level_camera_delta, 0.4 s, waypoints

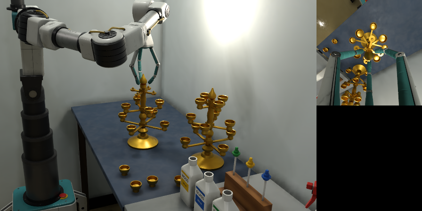R -55 425 1419, 0 100 0, 67 0 74, 41, tips 0 -27 200, 23 13 200, -24 13 200. Base. Camera 719, 1 35 94, 100 -2 0

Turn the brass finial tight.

R500500500500500500479t500511498i488493497m511494498 B500500500
